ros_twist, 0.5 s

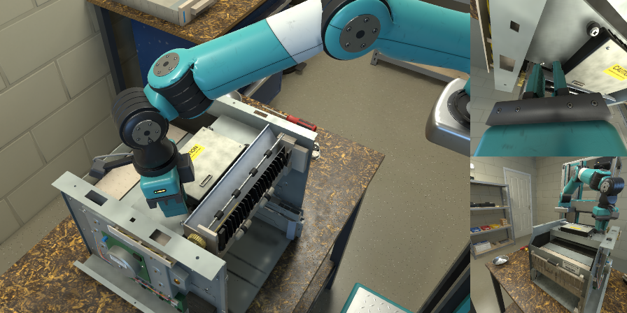R 608 351 346, -15 -6 -99, 64 -76 -5, 18. Camera 278 664 941, 38 -57 -73, -83 -55 0

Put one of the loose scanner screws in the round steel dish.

twist: {linear: {x: -0.006, y: 0.013, z: 0.001}, angular: {x: 0.02, y: -0.20, z: -0.66}}
gripper: {position: 0.018}
